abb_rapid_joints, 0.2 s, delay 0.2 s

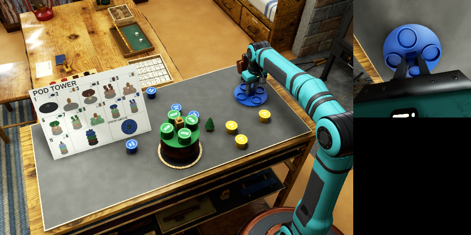R joints 19 3 102 0 75 -10, 646 -199 47, -1 0 -100, 15 99 0, 27. Camera -93 673 1097, 57 -35 -75, -55 -84 -2
MoveAbsJ [18.8,2.9,102.1,0.1,75.3,-10.2], vmax, fine, tool0;
g_MoveTo 27.3;

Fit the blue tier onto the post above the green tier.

MoveAbsJ [12.5,-0.9,99.0,0.1,82.2,-3.4], vmax, fine, tool0;
g_MoveTo 19.4;
